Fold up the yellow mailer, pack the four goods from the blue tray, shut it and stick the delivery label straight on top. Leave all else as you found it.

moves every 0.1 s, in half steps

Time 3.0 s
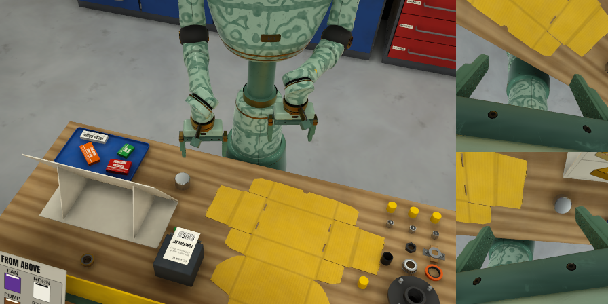C547 R488778504500600501400500498110e480719576 L554765508500600499400500497110e590717570

hold
B499502499
B498506495
B495513490
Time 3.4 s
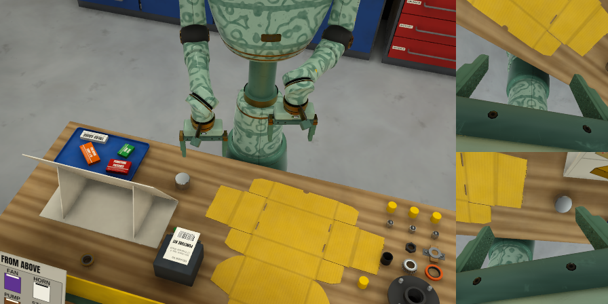C547 R489778505501600501400501499110e481719576 L554765508501600499400501499110e591717570

B493519486
B491525482
B489531478
B488535474
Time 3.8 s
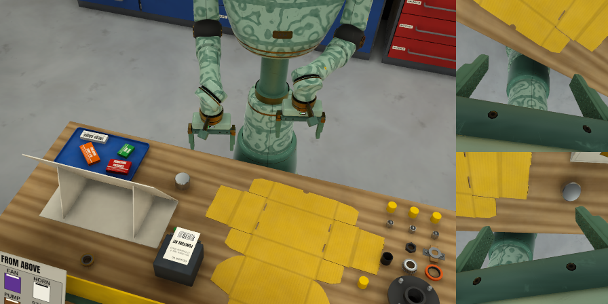C547 R496778513501600501400500505110e491719583 L561765512501600499400501504110e600717571

B487538471
B486540470
B485541470
B486541470
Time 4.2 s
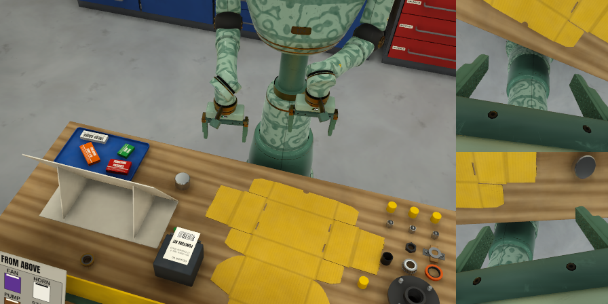C547 R506777523500600501401500514110e507719593 L571765516500600499401500513110e615717572

B486540470
B486539471
B488535475
B489531478
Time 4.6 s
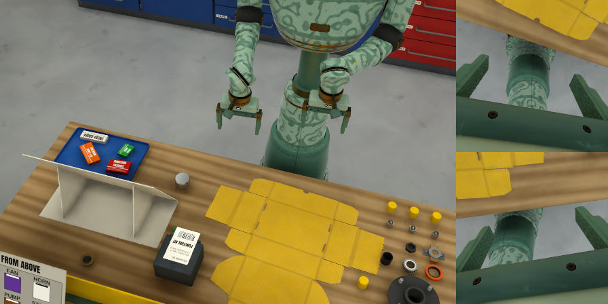C547 R517777531500600500402500522110e524719602 L581765519500600499402500522110e629717571

B491526480
B493520485
B495514490
B497508494
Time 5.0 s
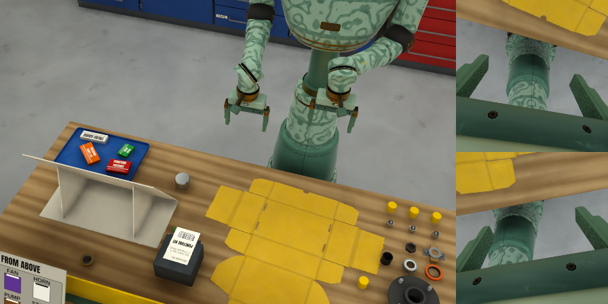C547 R522777535500600501403500526110e533719606 L586765520500600499403500526110e637717570

R497500501
hold
hold
hold
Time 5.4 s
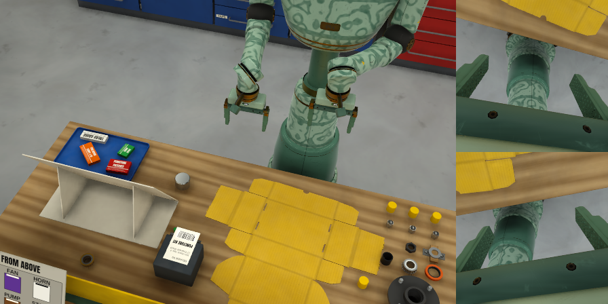C547 R521778535501600501403500526110e534719606 L585765520500600499403501526110e638717570

hold
R478478454479472513500 L514512459486514503500
R455456409460444524496 L522524414472530503496
R455444395454432529500 L529526389464538502500
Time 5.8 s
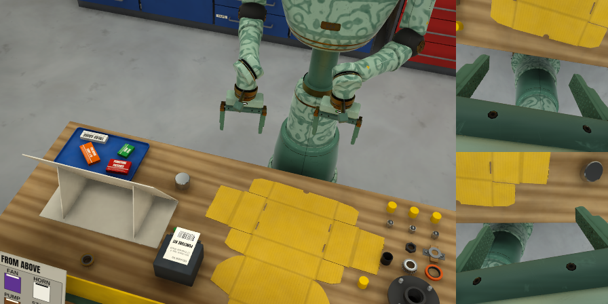C547 R516772523492598481400492501106e527719606 L588768508499599486408504539106e643716564

R468440398455428530494 L532520382461542500497
R482436406456428533500 L537508378458544498500
R492434415456430536500 L540496377455548496500
R502432422459430540500 L541486376452552492500
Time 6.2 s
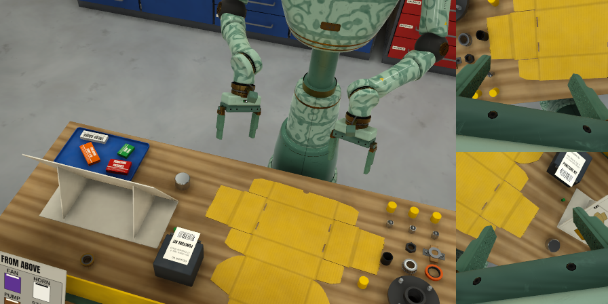C547 R512758503488584446418461458104e510715605 L596769482492590458426523564105e656711551

R511434427460430541496 L541476376452554489496
R518434435462432542500 L539466379452554485500
R525432442462432545500 L539456382449558480500
R531432451461432546500 L535446391446560476500e549450453
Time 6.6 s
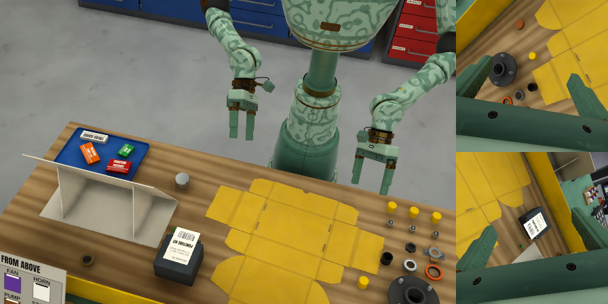C547 R516745490497563422463427442100e497709602 L604761456481572434461556573101e666703540

R535434459460434548496 L533438402446562473496
R540434466459438550500 L529432411446564468500
R542436473457440548500 L521430423449564465500
R546438478457440548500 L517430436448562462500
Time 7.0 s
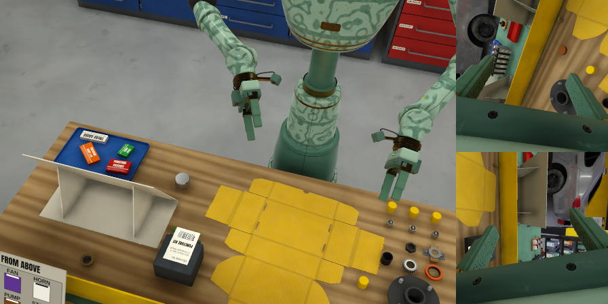C547 R525731483518540410517409463096e487701598 L610747438462551423510585552097e674691531

R547440484455440552495 L512430447448562462496
R551442493454440551500 L507434461449562461500
R548448501456446547500 L504442473454558461500
R529470503474466528500 L501466488471536475500
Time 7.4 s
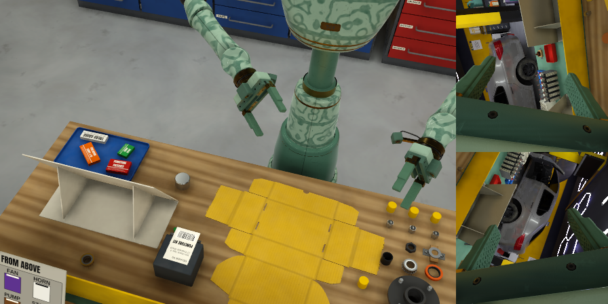C547 R534720481542522412555417506091e480692593 L611734430443539428549587508093e677683526

R512488503490486510500
hold
hold
hold
hold
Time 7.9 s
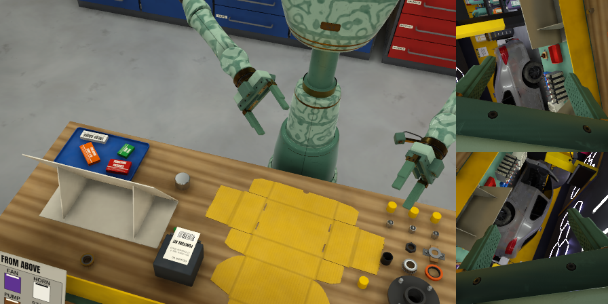C547 R535719481545521413556418509091e479691592 L611734430442538428550586505093e677683526

R522480503479476520500 L499476497481526482497
R542462509460454541496 L496456495459552465496
R548460515453446548500 L496454499452562457500
R549466521450444548496 L492458509453564459500
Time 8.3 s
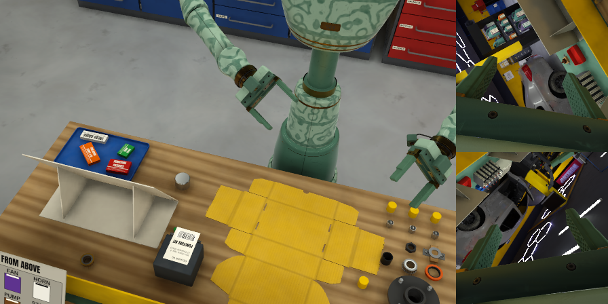C547 R542713483562515423567439542087e477686588 L610727430429536439563571469089e677680524

R544472525450442548500 L493462514456564458500
R538476526453442548500 L491466520456564458495
R531482529455440549500 L491466523455566460500
R523488527456440550495 L492470526458566459500
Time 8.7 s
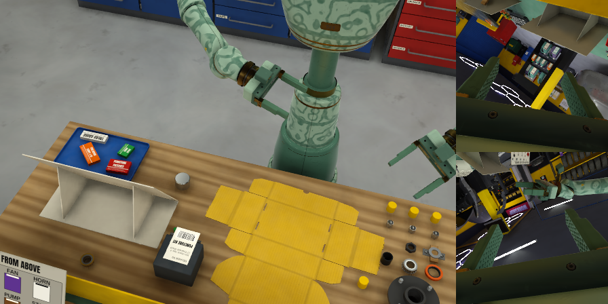C547 R550708488585519450553485584085e477679580 L608719434418544463553532421084e675672519

R511494522459440550500e506442448 L492470526459568460500
R501496520462440552500 L494468527459570460496
R487494513465440556500 L495466525460570459500
R474492506468440558496 L495462525465570459497
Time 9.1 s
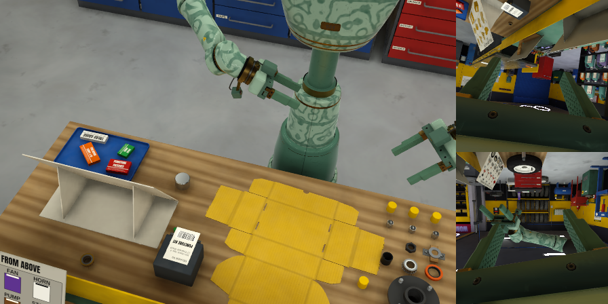C547 R551707492588543480510524596080e479666569 L607713439422561488510494401080e668662514

R457482495470442562500 L494454523466570458500
R442470485475446565500 L495446518466570458500
R427452472479452570500 L494436515467570456500
R418432464481458574496 L491424513469570453495
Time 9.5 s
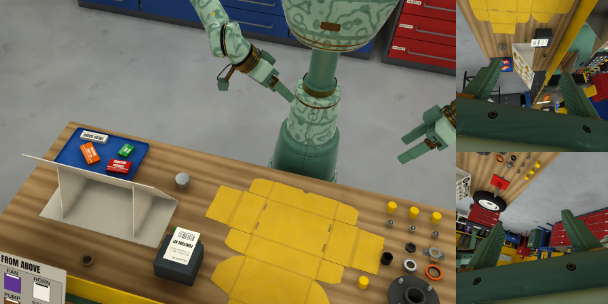C547 R539702489563577500458534584076e485647558 L606702443444582506455475414077e656648509

R416410460483466575500 L486408510469570450500
R419394459486476570500 L480394508467568449500
R429384466488486564500 L473386511470562448500
R441384472488492557500 L468384512472554452500
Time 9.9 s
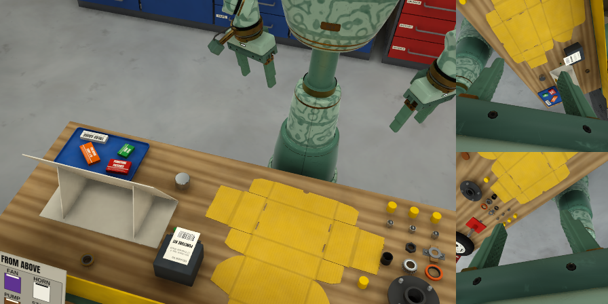C547 R522681480518598499430514570072e497624552 L602681444481598503413485453072e637632511

R464424483492496536500 L476422510483532469500
R487470494497500515497 L492472504492512487497
R499496497499500504497 L501498498498502496497
R505500496
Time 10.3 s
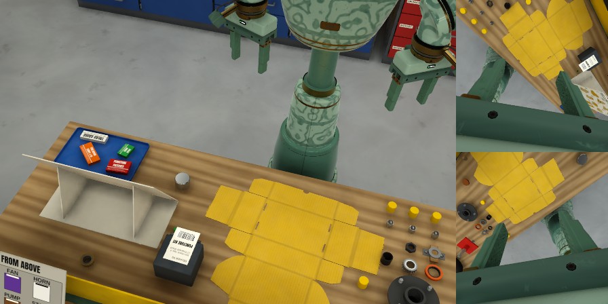C547 R517671478502600495428505569069e502617552 L599671446495600497406494467069e629626514

hold
hold
hold
hold
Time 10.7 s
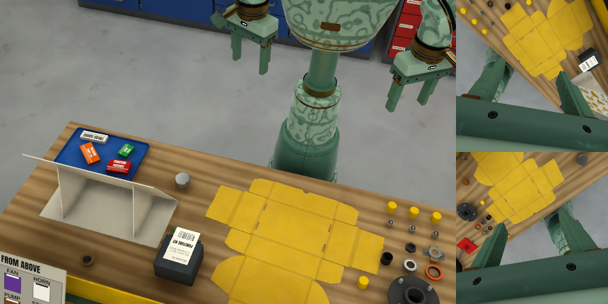C547 R517671478502600495428504569069e503617552 L599671446495600497406494467069e629627514

hold
hold
hold
hold
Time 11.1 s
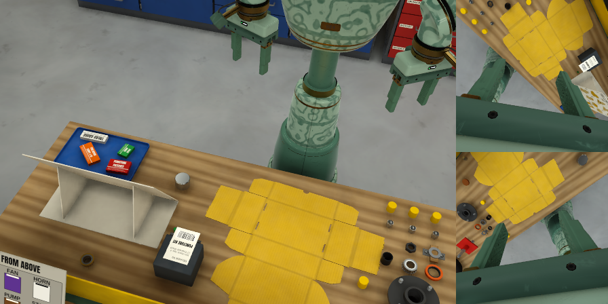C547 R517671478502600495428504569069e503617552 L599671445495600497406494467069e629627514

hold
hold
L502500501
hold
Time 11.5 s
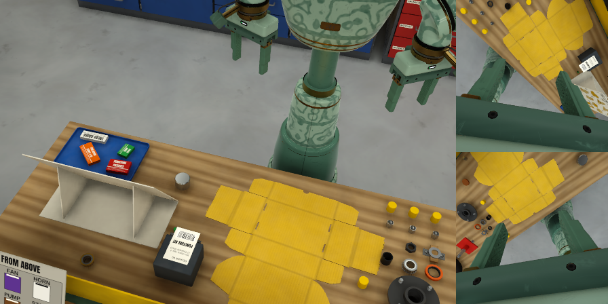C547 R517671478502600495428504569069e503617552 L599671445495600497406494467069e629627514

hold
L501498503500510500500
L501498506500520500500
L501500506500516500500
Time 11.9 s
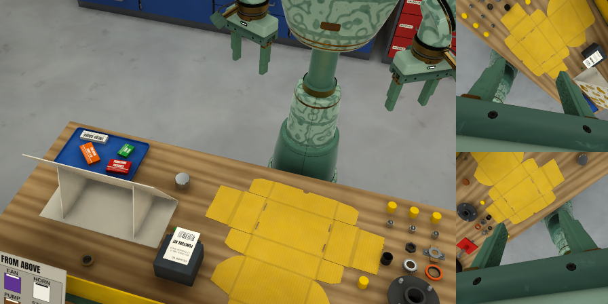C547 R517671478502600495428504569069e503617552 L599671446495600497403495476069e630626513

hold
L502498501
hold
hold
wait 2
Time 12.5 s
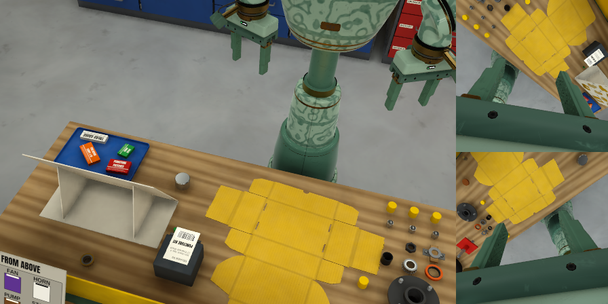C547 R517671478502600495428504569069e503617552 L599671446495600497403495476069e631626513

L501498503
hold
L501498503
hold
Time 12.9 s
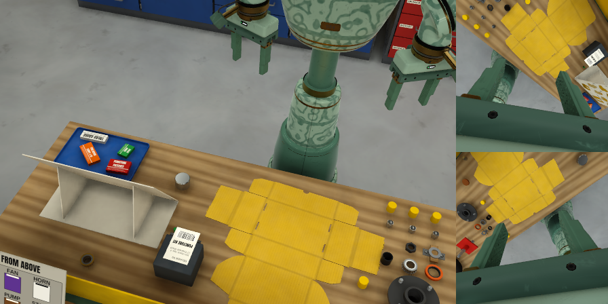C547 R517671478502600495428504569069e503617552 L599671446495600497403495476069e632625513

hold
hold
R501504503 L501504503
R501512503e503510499 L501512503e504504501
R500522500e503524499 L500522500e502518501
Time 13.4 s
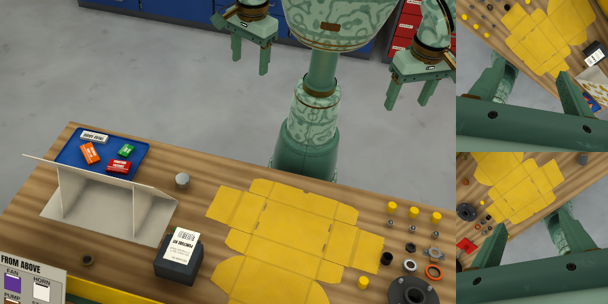C547 R517672478502600495428504569069e502618552 L599672446495600497403495476069e632626513

R500532500e501532498 L500532500e503530499
R500538500e497536501 L500538500e508532498
R501540503e497538501 L502540501e508534498
R501536503e500536500 L502536501e506534499
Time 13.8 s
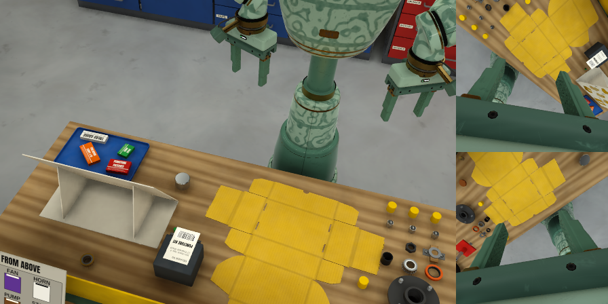C547 R517679478502600495428504569069e502625551 L599680446495600497403494476069e633632513

R501536503e500538500 L501536503e503536499
R501536503e500538500 L499536502e503536499
R499536502e500536500 L500534500e503534499
R500530500e503532499 L500530500e502530501
